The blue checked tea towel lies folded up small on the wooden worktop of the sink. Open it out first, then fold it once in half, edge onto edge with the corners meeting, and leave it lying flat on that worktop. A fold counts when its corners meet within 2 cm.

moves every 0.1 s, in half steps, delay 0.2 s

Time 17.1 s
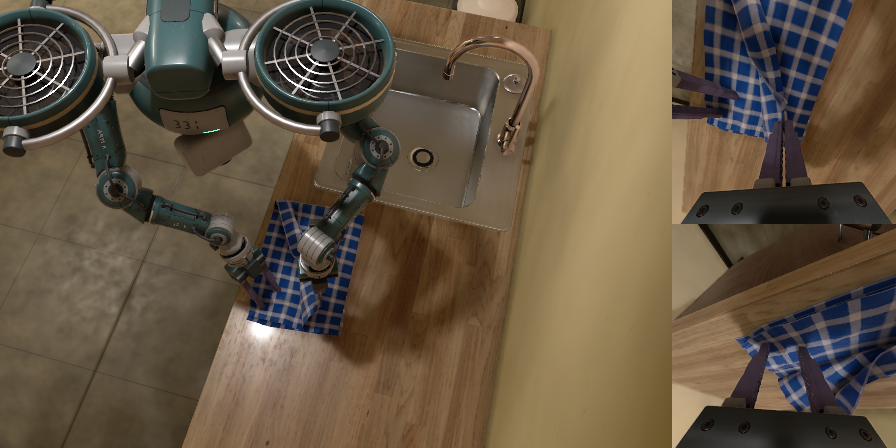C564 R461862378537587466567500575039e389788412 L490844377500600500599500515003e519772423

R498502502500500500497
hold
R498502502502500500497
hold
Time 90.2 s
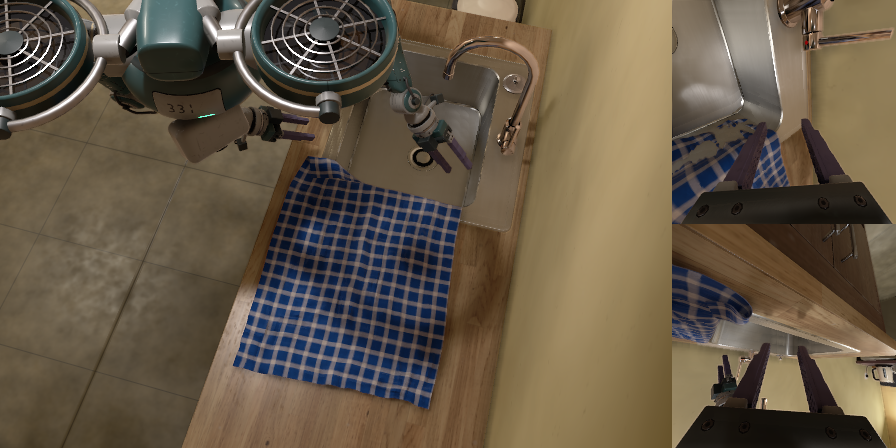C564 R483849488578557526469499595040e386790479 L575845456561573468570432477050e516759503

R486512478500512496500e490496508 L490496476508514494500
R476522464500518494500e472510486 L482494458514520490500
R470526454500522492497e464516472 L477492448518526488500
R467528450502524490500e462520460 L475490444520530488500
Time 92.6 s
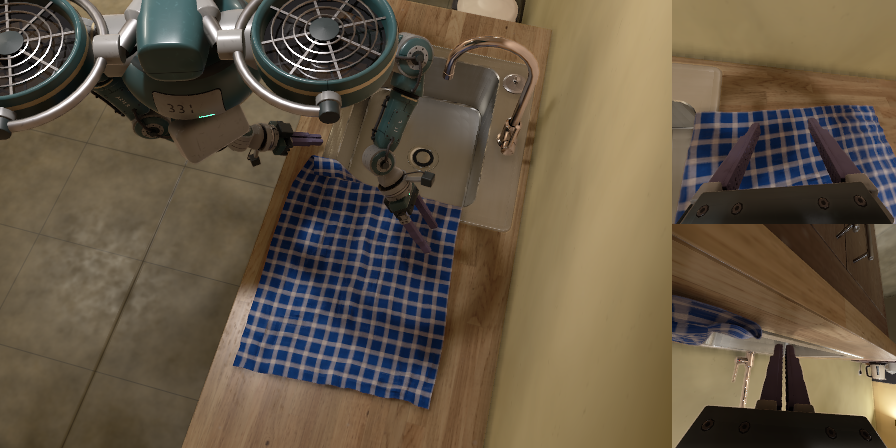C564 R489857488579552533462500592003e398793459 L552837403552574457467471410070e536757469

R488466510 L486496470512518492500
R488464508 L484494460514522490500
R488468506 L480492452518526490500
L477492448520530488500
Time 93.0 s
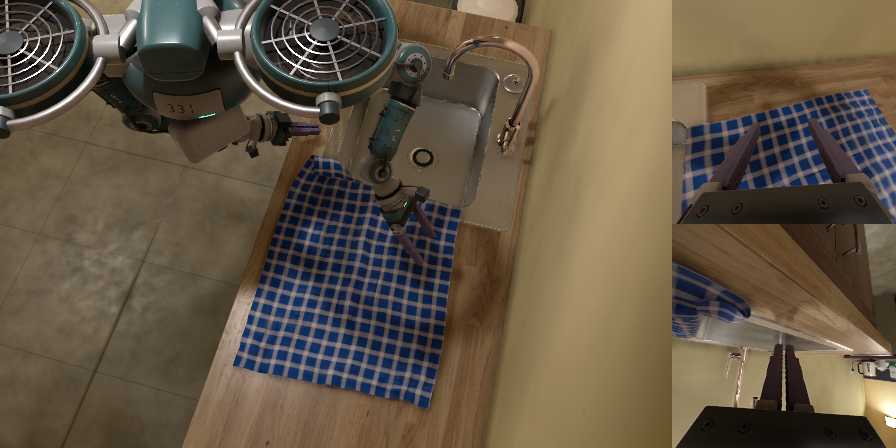C564 R487849491578553534460500592003e391794465 L549836395551575457451484414070e535760465

R498494500 L475492448518530488500
L480492454514526490500
R500498502 L484494464512518494500
L492498480506510496500
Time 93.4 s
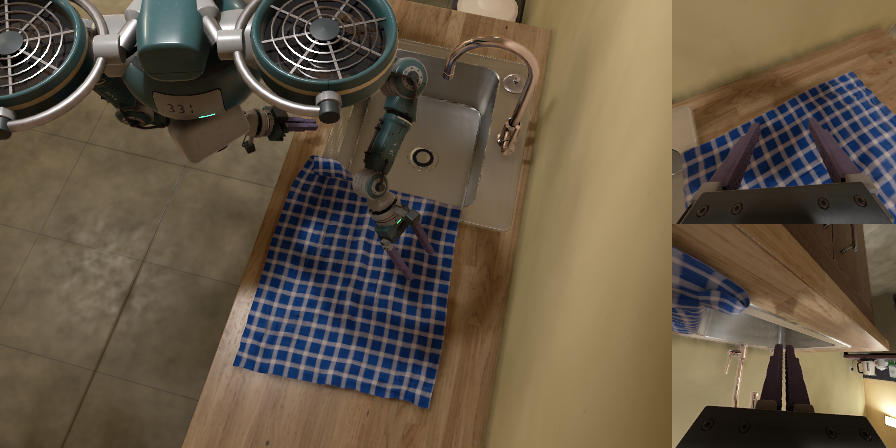C564 R486847491578553534460500592003e388794467 L545834386548576456436496423070e532764459

hold
R500500500
L500500502500500500500
L500498500
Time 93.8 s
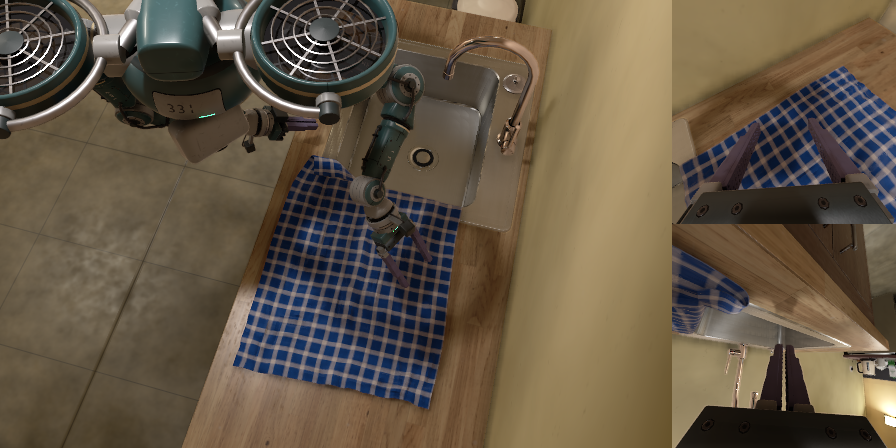C564 R486847491578553534460500592003e388794467 L544834383548576456433500426070e532766458

Re502500490
Re502502476
Re504504464
Re504504462
Re506502466
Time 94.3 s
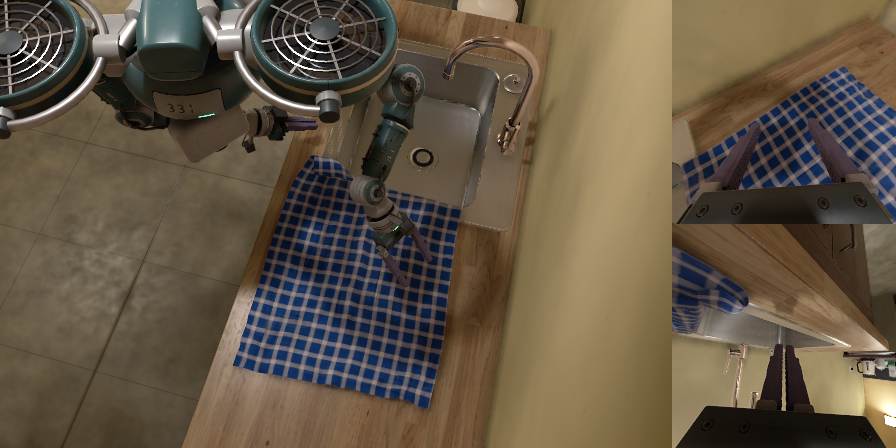C564 R486847491578553534460500592003e389794463 L544834383548576456433500426070e532765458

Re508502468
R498498492500502500540
R494496474500508502540
R486494452500516504540
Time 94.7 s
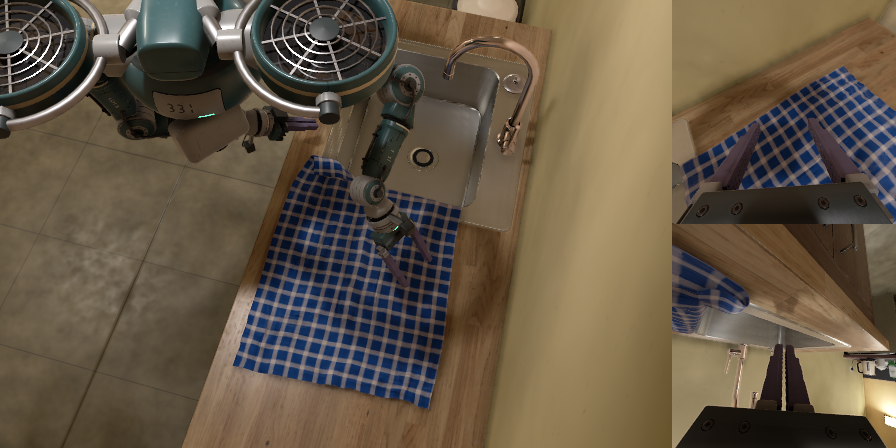C564 R486847491578553534460500592003e389795457 L544834383548576456433500426070e532765458

R477490426498526506540
R473488406498532508540
R471488394498536510540
R471486390498538510540
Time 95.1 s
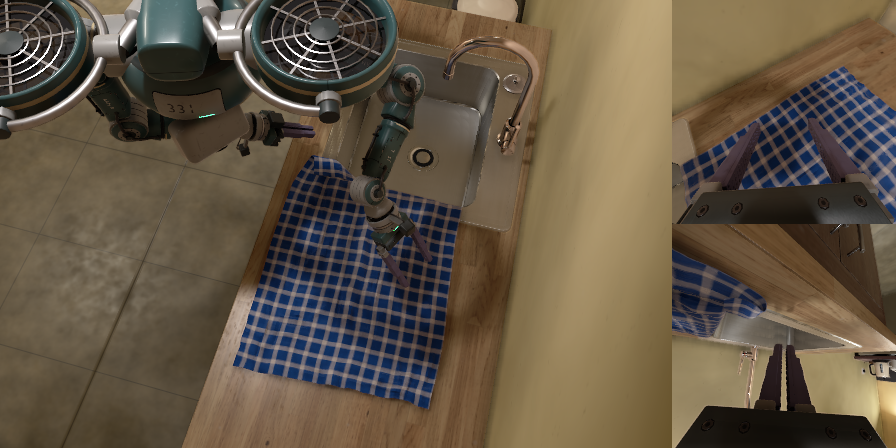C564 R482845477580556521475499597018e381795460 L544834383548576456433500426070e532765458

R469486388498540510540
R471486386500540512533
R477486388500536512500
R483484386500534512500
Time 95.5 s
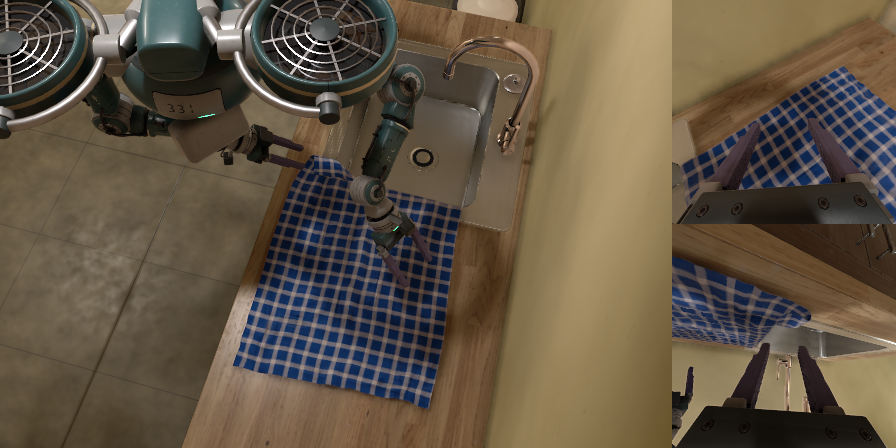C564 R477843458579561502498499600050e375795463 L544834383548576456433500426070e532765458

R487484386502534514500e522502482
R491484382504532516500e534504472
R495482382504530516500e544502464
R497482382504528516500
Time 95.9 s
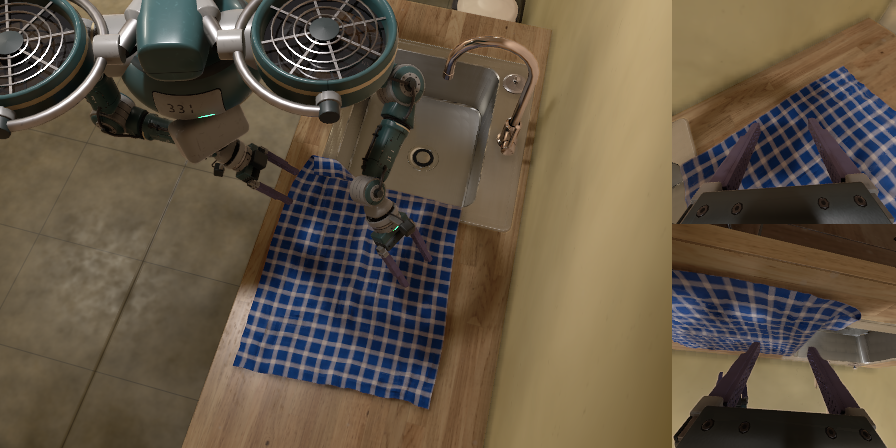C564 R474839432570570483524499597069e379795460 L544834383548576456433500426070e532765458

R499482382506530516500
R499484386506528516500e553490439
R499486396504526516500e549486437
R497488414504520514500
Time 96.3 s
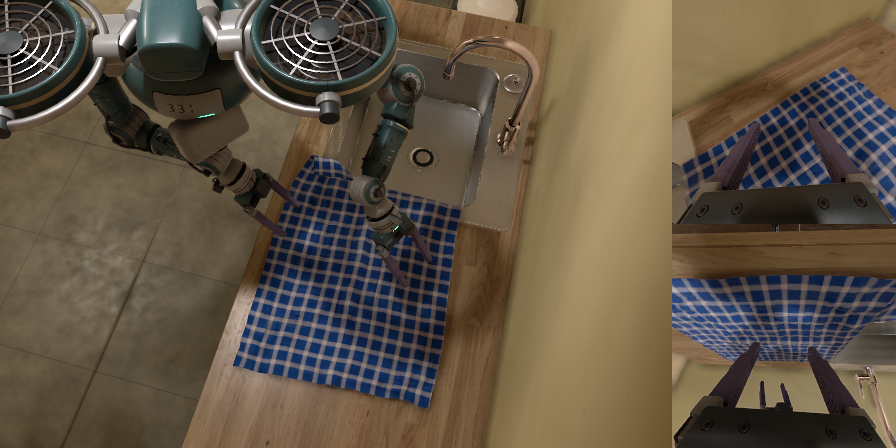C564 R473836409558577474543498590069e390794450 L544834383548576456433500426070e532765458

R499490438502514510500
R500494464502508504500
R500498484500504502500
hold
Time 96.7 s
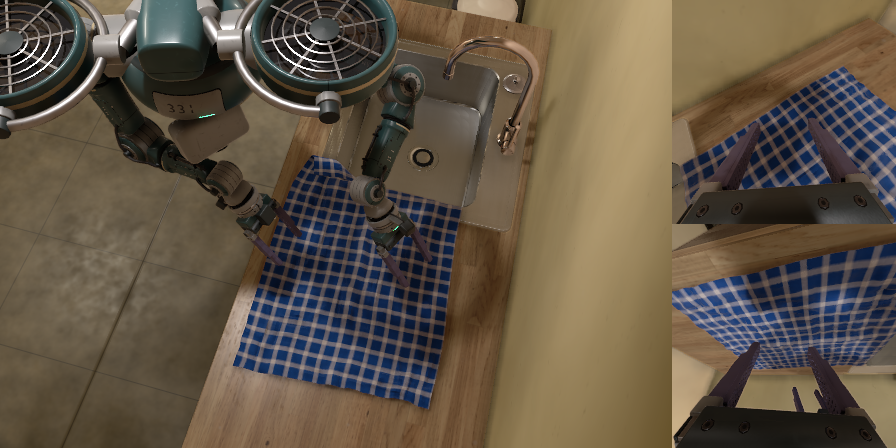C564 R473834395549582470552500585069e397791442 L544834383548576456433500426070e532765458

hold
L500502500
R500510500e498510502 L500510500e500508500
R500524500e498524502 L500524500e500524500
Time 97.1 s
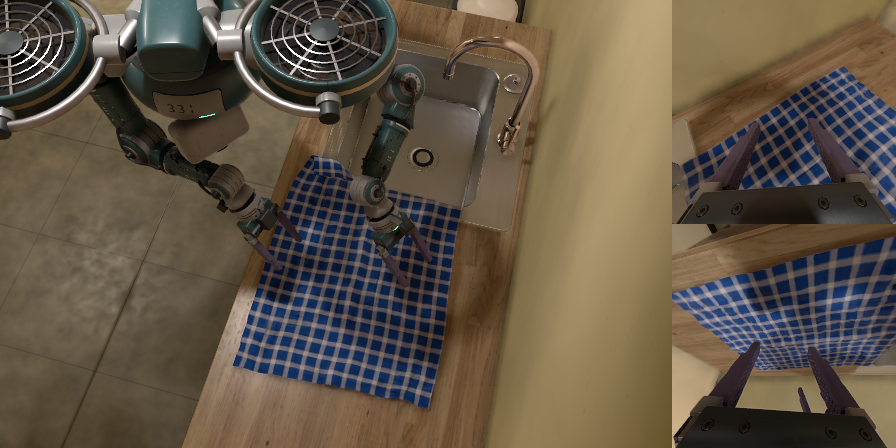C564 R473834395549582470553500585069e397791441 L544834383548576456433500426070e532765458

R498542500e498540502 L500540500e500540500
R498554500e498546502 L500554500e498550500
R500556500e498546502 L500556500e496552500
R500552500e500544500 L500552500e498548500
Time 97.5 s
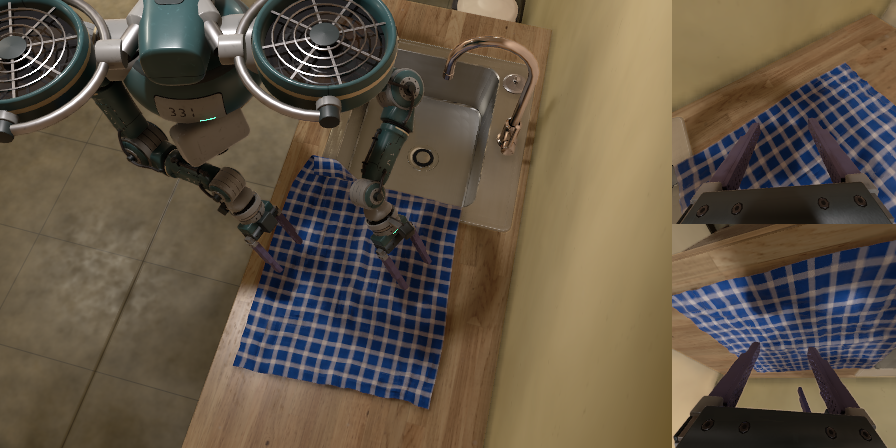C564 R473840395549582469553500585069e397798442 L544840383548576457433500426070e531772457

R502544500e500544500 L500544500e500544500
R500542500e500546500 L500542500e500544500
R500542500e500546500 L500542500e500544500
R500538500e500546500 L500536500e504540500
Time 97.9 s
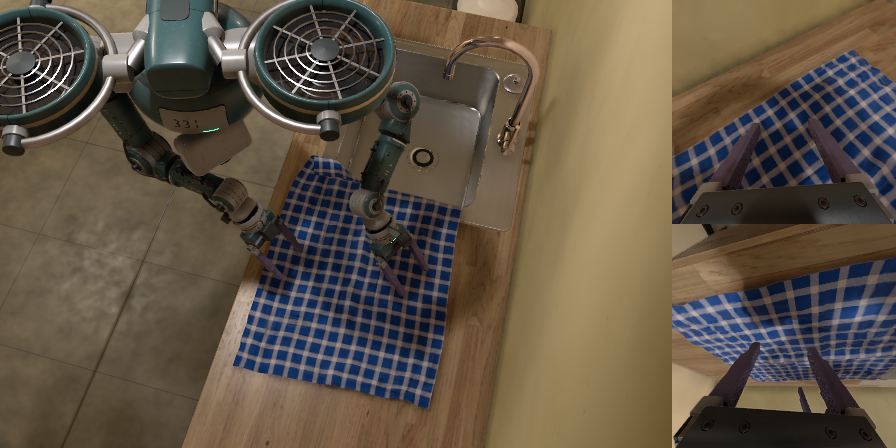C564 R473851395549582469553500585069e397807442 L544851383548576456433500426070e531782457

R500522500e500536500 L500522500e506528500
R500506500e500516500
Re500502500
hold
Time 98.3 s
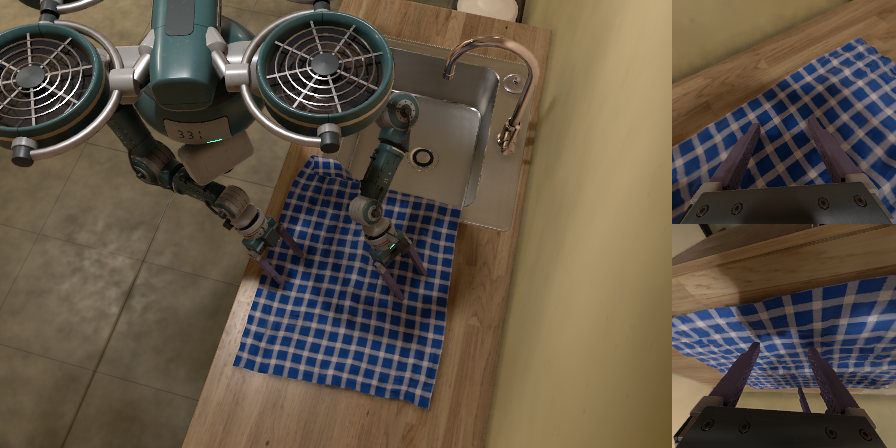C564 R473856395549582469553500585069e397814442 L544856383548576456433500426070e532788458

hold
hold
R500510500 L500510500
R500518502 L500518502
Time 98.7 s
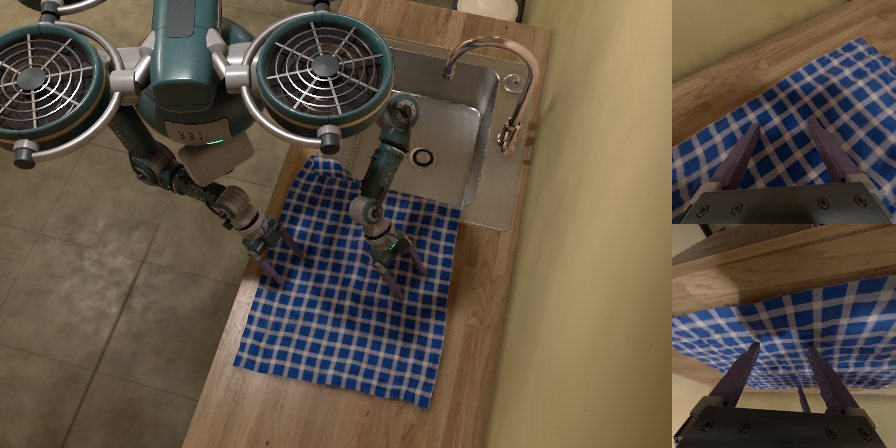C564 R473856395549582469553500585069e397813442 L544856383548576456433500426070e532788458

R500522502 L500524502
R500524502 L500524502502500500500
R500522500 L500524500
R500520500 L500520500
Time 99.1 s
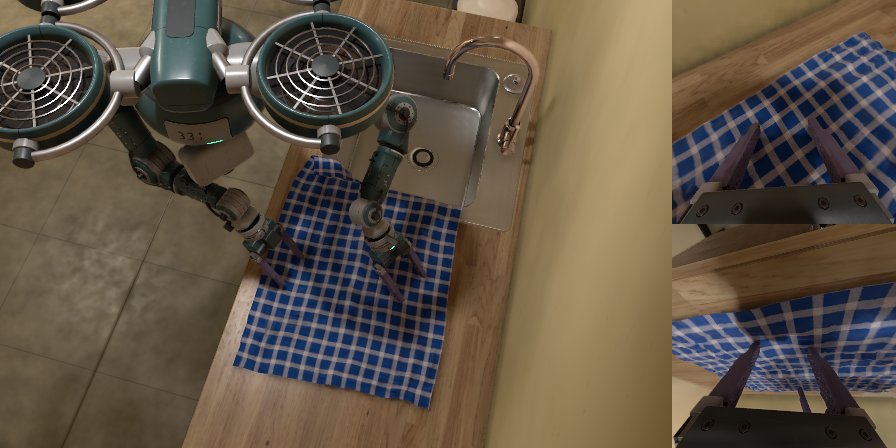C564 R473860395549582470553500585069e397814442 L544860384548577457433500426070e530790457

R500512500
L500506502
hold
hold
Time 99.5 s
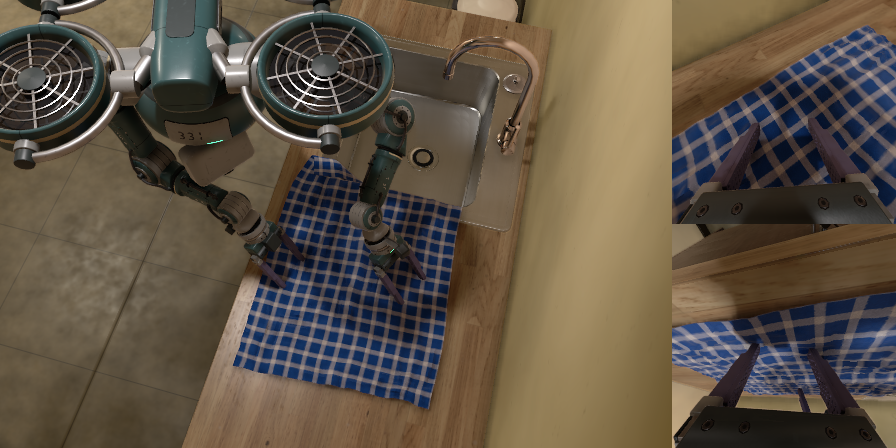C564 R473862395549582469553500585069e397814442 L544862383548576457433500426070e529791457

hold
R494504486500502500500 L494506488
R488504472 L490506474
R482504458 L486506460
R480504454500504502500 L484506456502502500500
R480504452 L482506454502504500500
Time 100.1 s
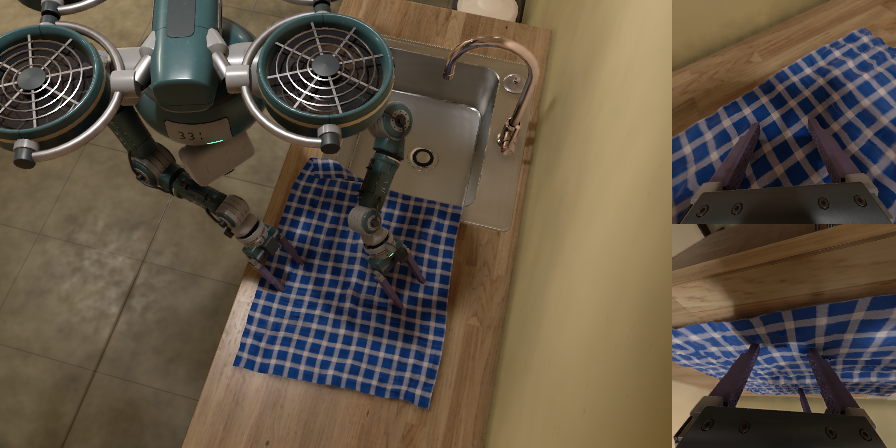C564 R472862390549581469553500585069e396813440 L543862379548576457433500426070e527794454

R480504452500504502500 L482506454
R478504452500504502500 L482506454500504502500
R480504454 L482506454
R480504452500504500500 L482506454502504500500
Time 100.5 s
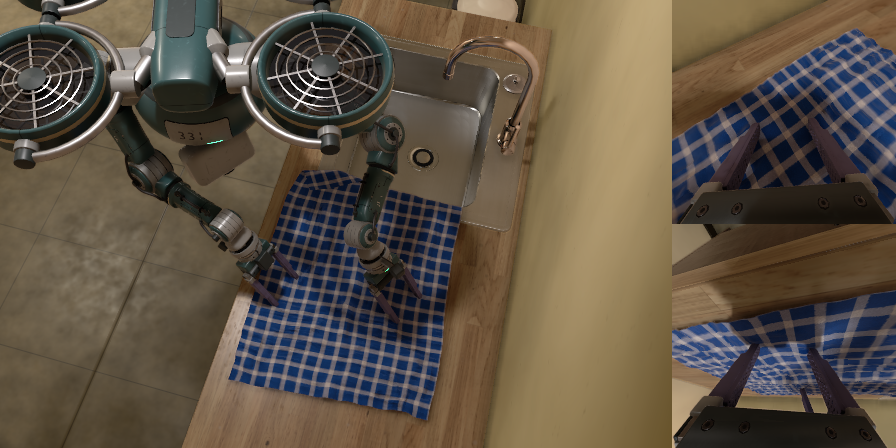C564 R469862381548582468556500583069e396811434 L540862369547576456432500427070e523797447

R480504452 L482506454
R480504458500504502500 L484506456502504500500
R484504466 L484506456
R488504478 L484506460
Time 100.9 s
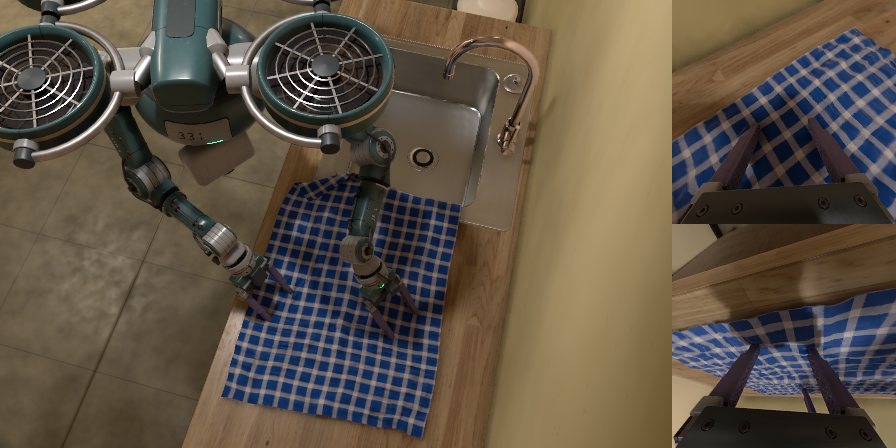C564 R466862371547582467557500582069e396809429 L537862359546576455430500429070e518798439

L484506466500502502500
L490506482
L494506494502502500500
hold
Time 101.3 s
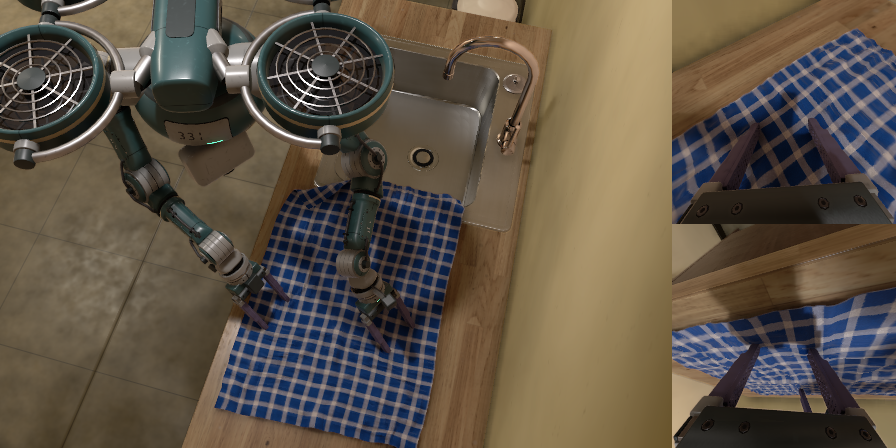C564 R465862369547582467558500582069e396808427 L535862353545576454429500429070e514798433

L498506500
hold
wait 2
R498488500
R498470504500500500497
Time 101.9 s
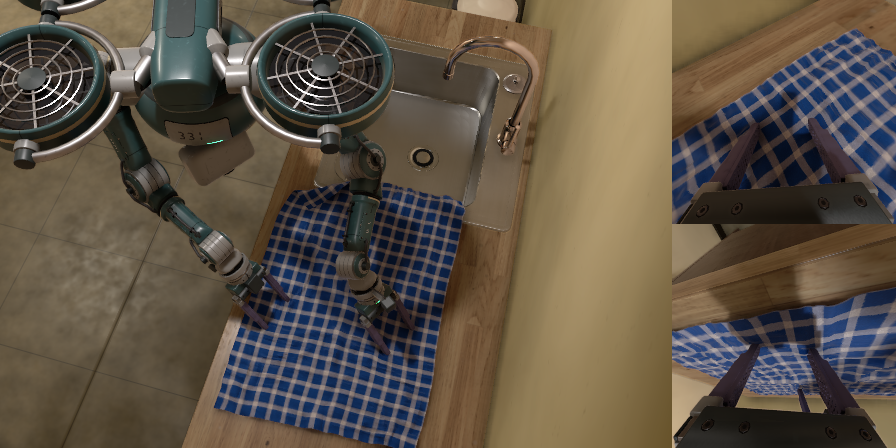C564 R465862369547582467558500582070e396808427 L535862353545576454429500430070e514798433

R500456520496498494500
R500458542494496488500
R503472572488490480500
R507486592484488474497
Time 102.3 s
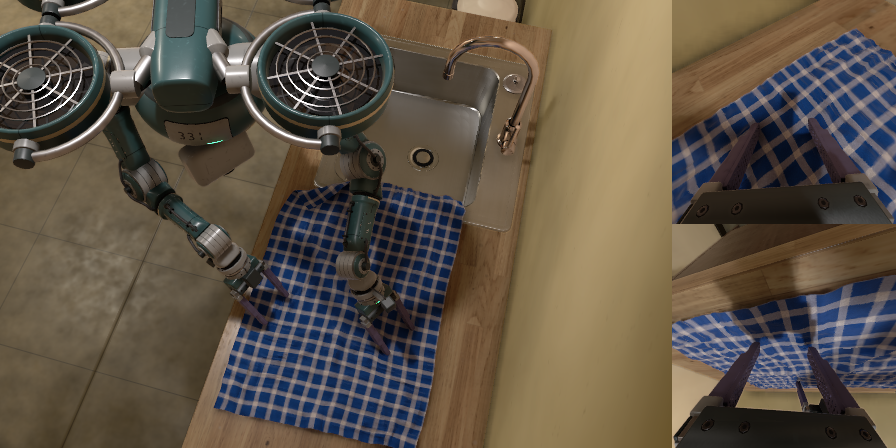C564 R465854375552578465556500583067e393811431 L535862353545576454429500430070e514798433

R507496606482486470500
R509496608482484468497
R513498612484482472500
R519498612488480478497
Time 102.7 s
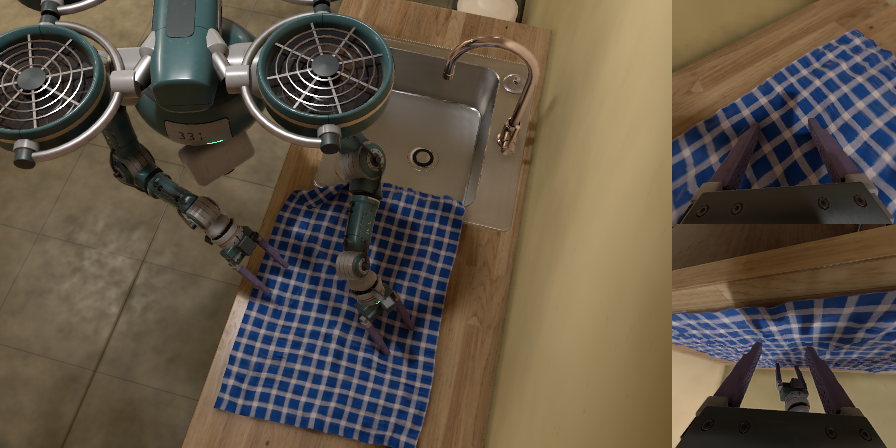C564 R466853393568563462549500587061e380817448 L535862353545576454429500430070e514798433

R525500612494476486500
R529504610498472492497
R533506610500472498500
R535508610500470500497
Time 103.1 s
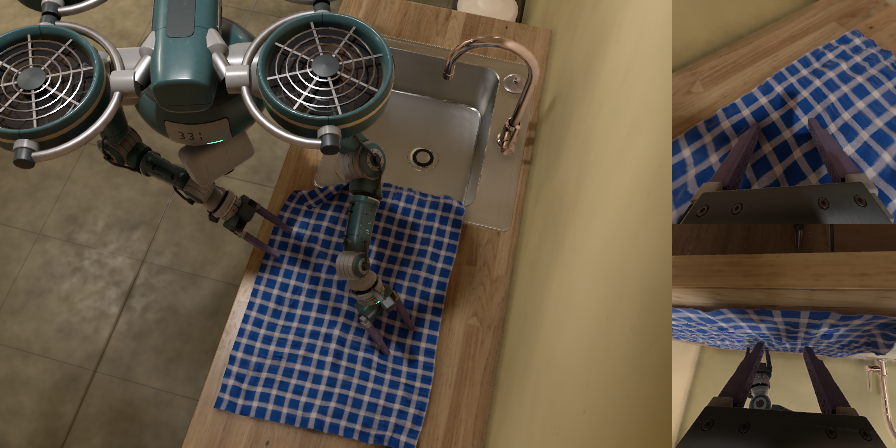C564 R471853417580553473532500595055e373817458 L535862353545576454429500430070e514798433

R533504602500472500500
R529504590500476500497
R521504570500482500500
R514502548502486500497
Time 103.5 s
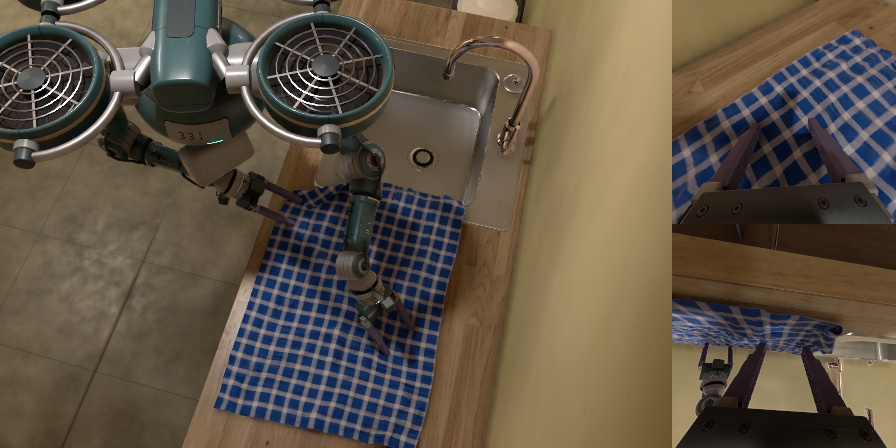C564 R478854437584553487515500599049e374817461 L535862353545576454429500430070e514798433

R506502524
R502500508500498500497
hold
R498500500500500500497
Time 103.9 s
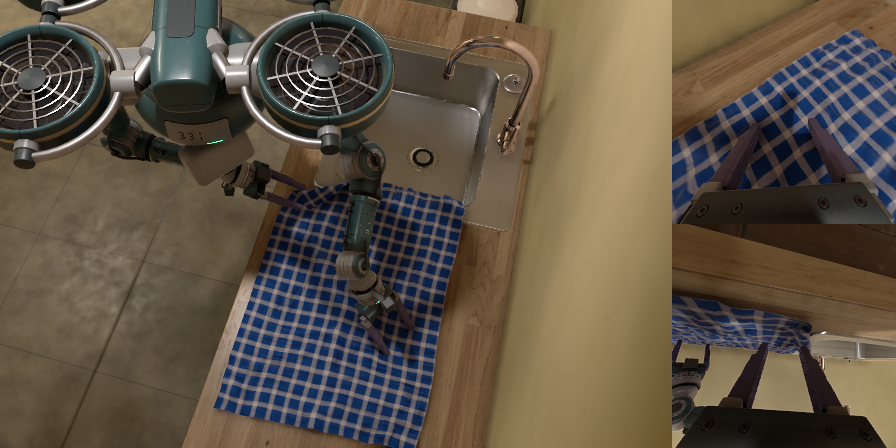C564 R479854441584553491511500599043e375817462 L535862353545576454429500430070e514798433

hold
R498502500500500500497
hold
R500500500500500500497
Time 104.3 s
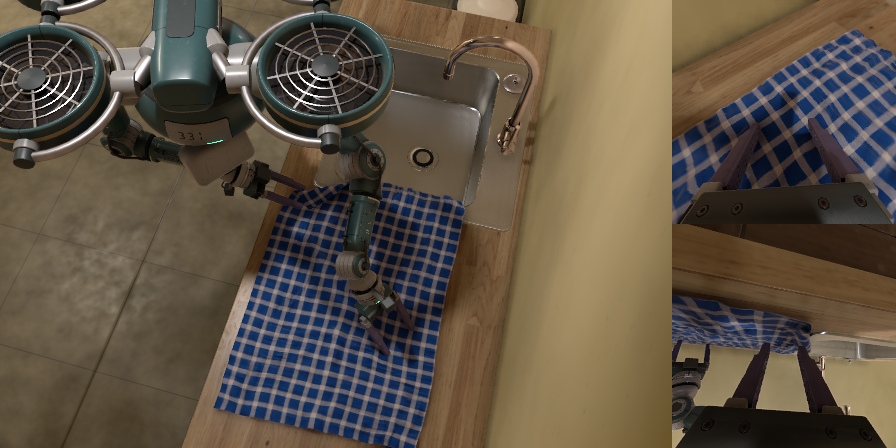C564 R479854441584553491511500599037e375817462 L535862353545576454429500430070e514798433

hold
R500500500500500500497
hold
R498500500500500500497
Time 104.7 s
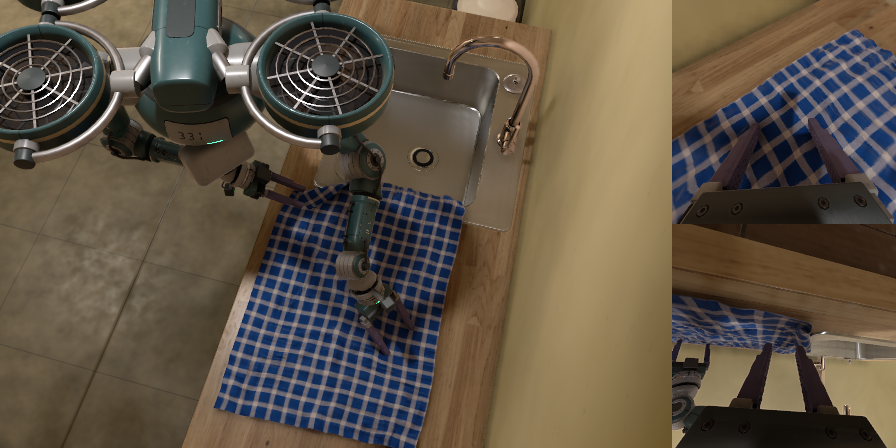C564 R479854441585553491511500599031e375817462 L535862353545576454429500430070e514798433

hold
R498500502500500500497
hold
R498502502500500500497
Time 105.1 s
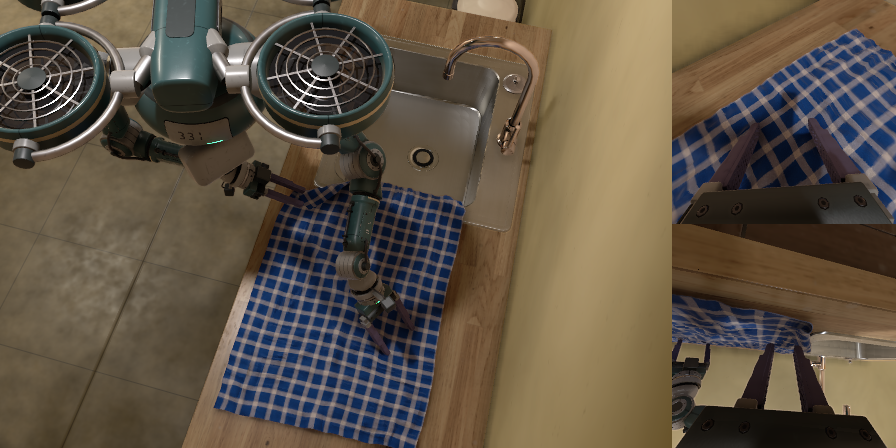C564 R479854441585553491511500599025e375817462 L535862353545576454429500430070e514798433

hold
R500500500500500502497
R500500500
R500502500500500500497
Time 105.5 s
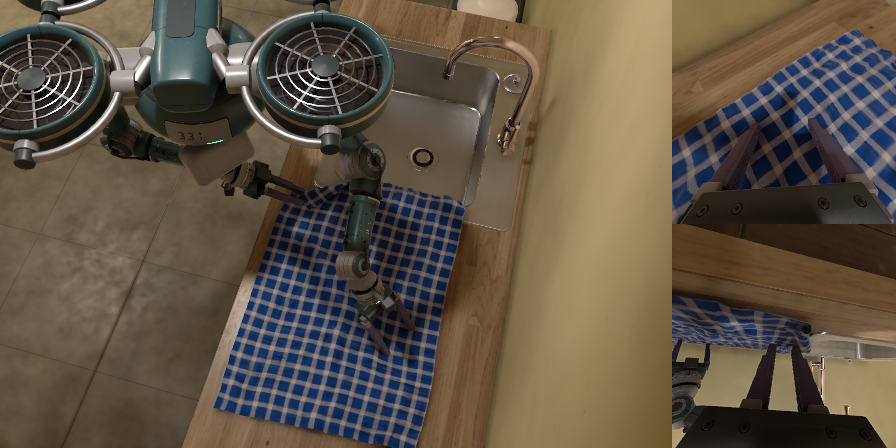C564 R479854441584553490511500599019e375817462 L535862353545576454429500430070e514798433

R506510500
R514518500500500500497
R518524502
R514528502500500500497
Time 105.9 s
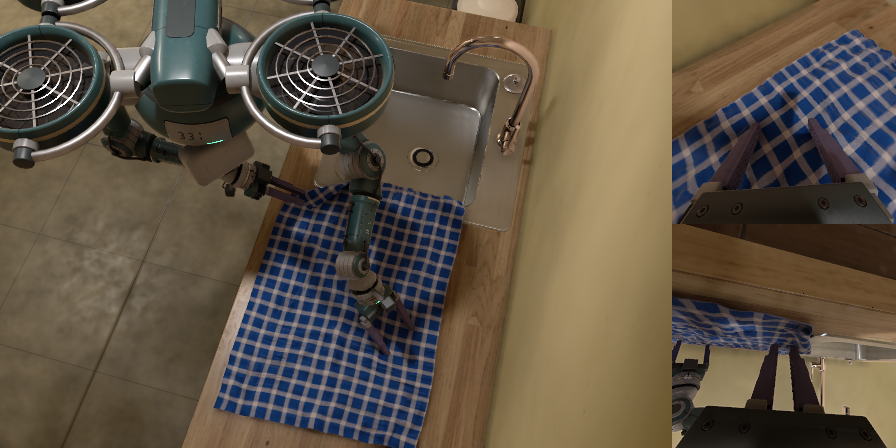C564 R480856441584553490511500599013e376817462 L535862353545576454429500430070e514798433

R508526500
R502522500500500500497
R500514500
hold
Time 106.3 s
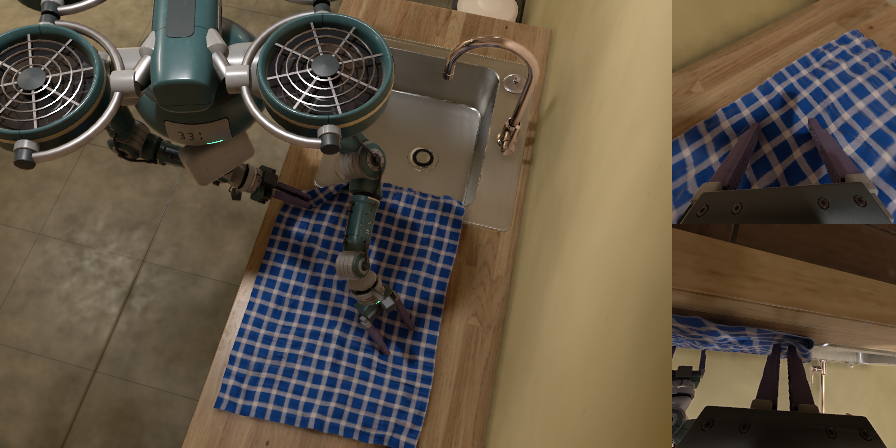C564 R483861441585553490511500599003e379817460 L535862353545576454429500430070e514798433

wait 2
R496502514502496502500
R492502528502492502500
R490502540500490500500
R490502544500490500500
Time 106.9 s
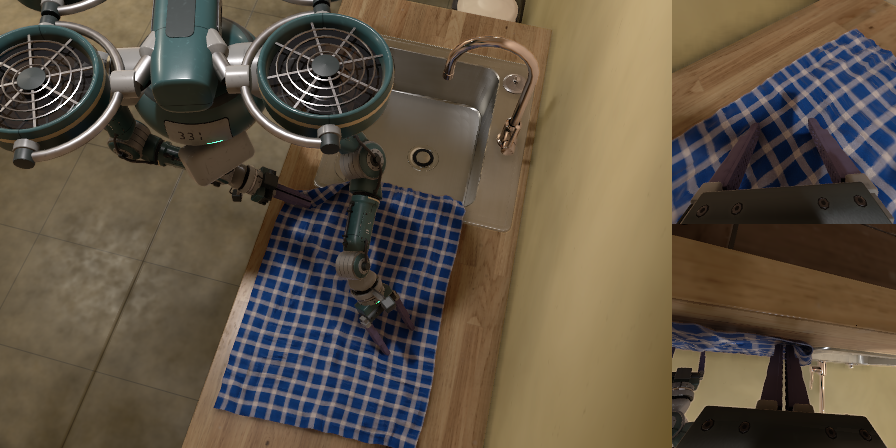C564 R482861444585553493509500600003e379817460 L535862353545576454429500430070e514798433

R492502544500488500500
R492502544500488502500
R490502544500488502500
R490502546502490500500
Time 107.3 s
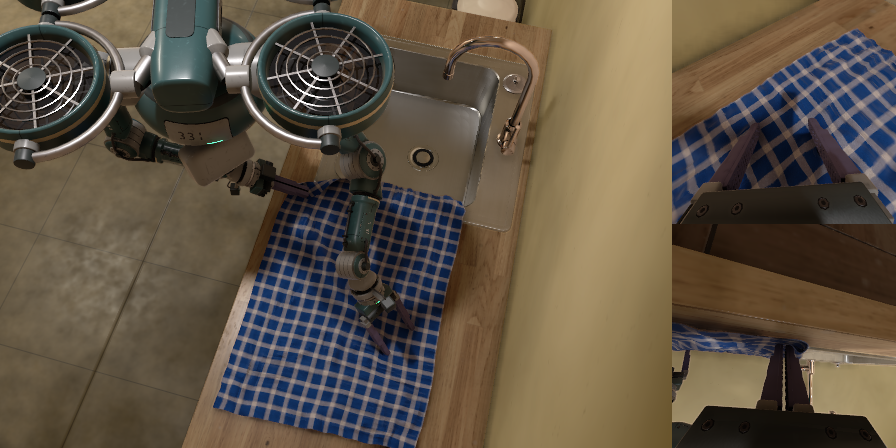C564 R481862451585552498502500600003e376817461 L535862353545576454429500430070e514798433

R490502542502490500500
R492502544500488500500
R492502544500488502500
R490502546500488502500
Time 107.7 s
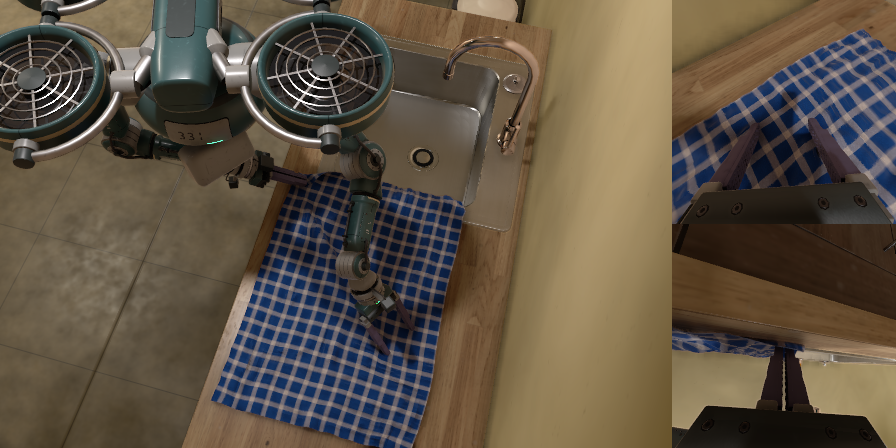C564 R479861459585553504495500600003e374817462 L535862353545576454429500430070e514798433

R490502544500488500500
R492498540500490500500
R496480530500492500500
R498460522
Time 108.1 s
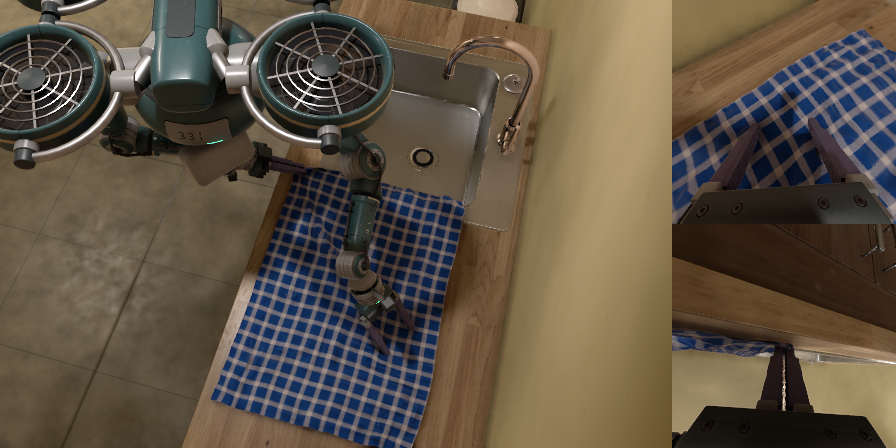C564 R478861468584553511487500599003e373817463 L535862353545576454429500430070e514798433

R500454510
R500462506
R500478502
hold
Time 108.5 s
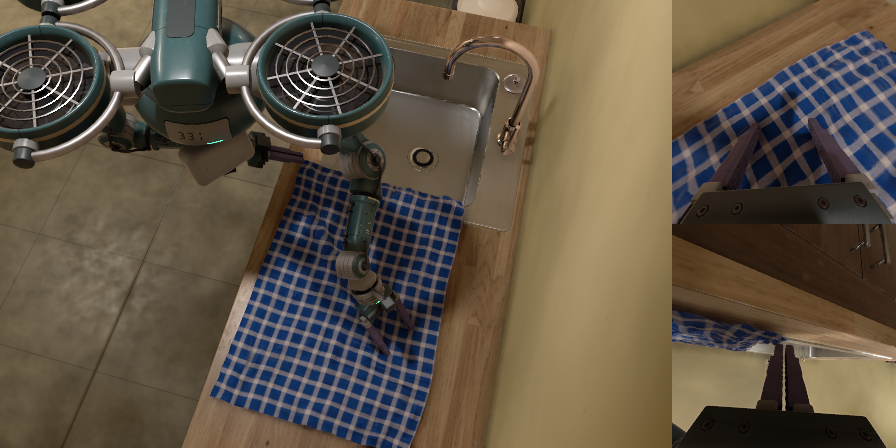C564 R478854471584553513485500599003e372816466 L535862353545576454429500430070e514798433

R500498500
hold
hold
R494500486500504500540 L498492504
R490500468500508500540 L498478504
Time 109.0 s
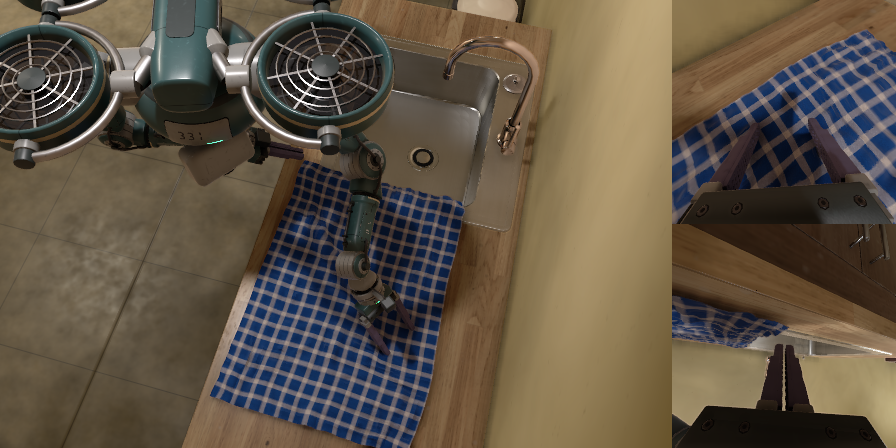C564 R478852471584553513485500599003e372816466 L535862353545576454429500430070e514798433

R485500442500516500540 L502462502500498500500
R481498420500520498540 L508456504500496500497
R475498406500524498536 L514462512500488500500
R475496396500526498500 L520472518500482500500
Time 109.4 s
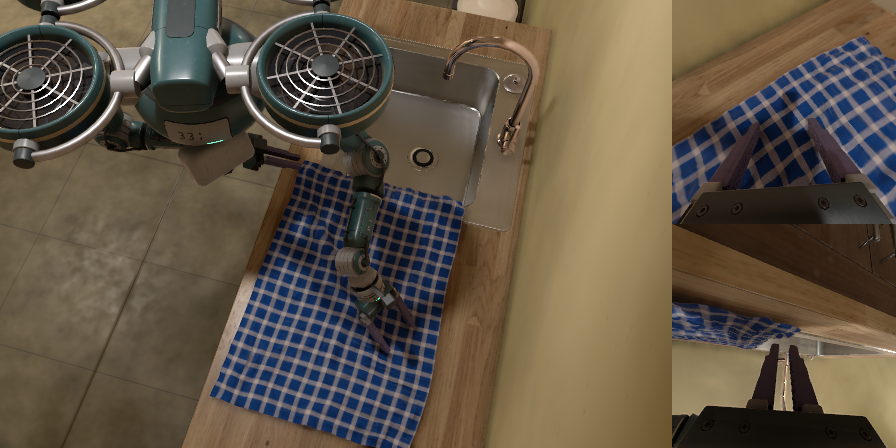C564 R474852459585552504496500600028e369816465 L536855354546577455430500428070e517796434

R475496392500528498500 L530482526500474500500
R473498392500528498500 L536488530500468500497
R473498392500526502500 L538492534500466500500
R475496394502522508500 L538492532500466500497
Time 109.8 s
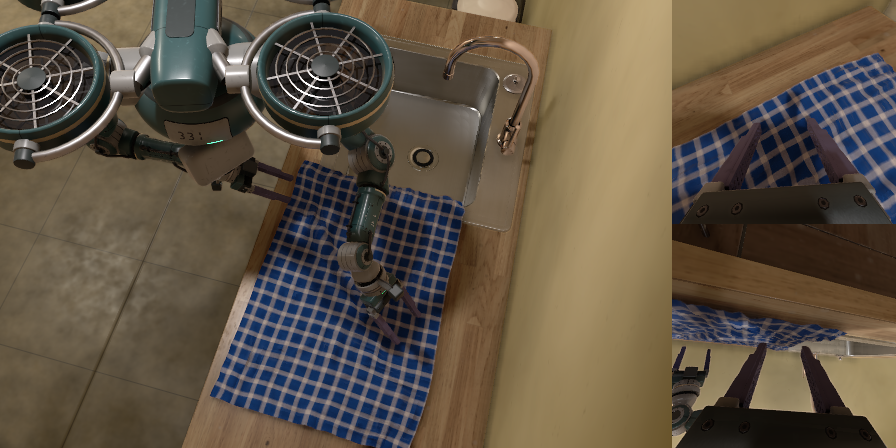C564 R469852437585551488514500599050e365815461 L542851359553577465445500417064e518795435

R477494394504518516500 L540492534500466500500
R477494394506512524500 L536492532500468500497
R477494398506508532500 L532492528500472498500
R479494402508504536500 L526494522500478498497
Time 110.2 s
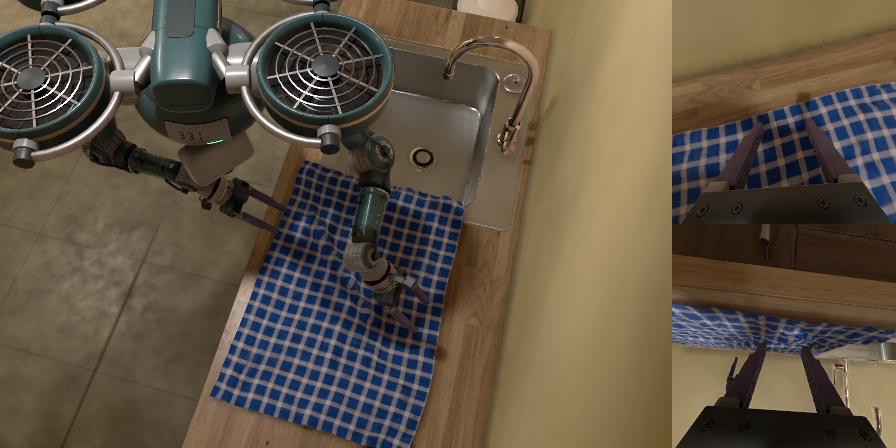C564 R465851419578559481524499597050e367816452 L549850365559577476463500407058e518795434

R481494412508504534500 L514496512500488500500
R483494420508504530500 L504498504500496500497
R485496438506502524500 L500500502
R490496456504502518500
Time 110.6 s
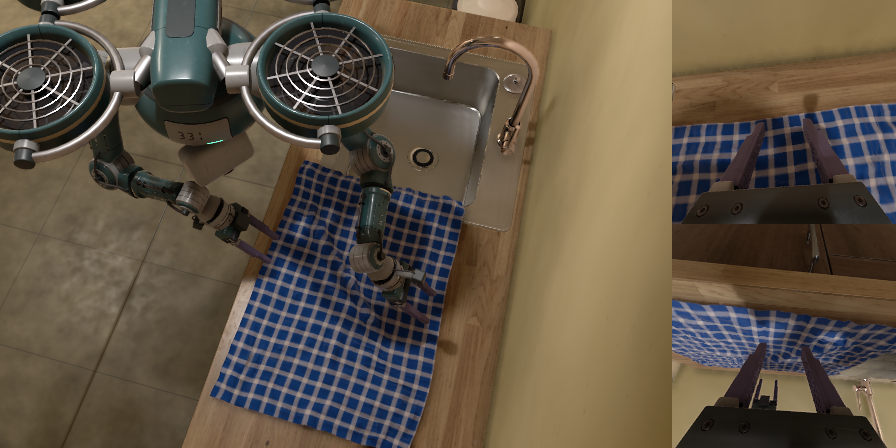C564 R461849400562577482527500596050e376814435 L552849368562577482472500404052e519794434

R494498480502500510500
hold
hold
L500500500502500500497
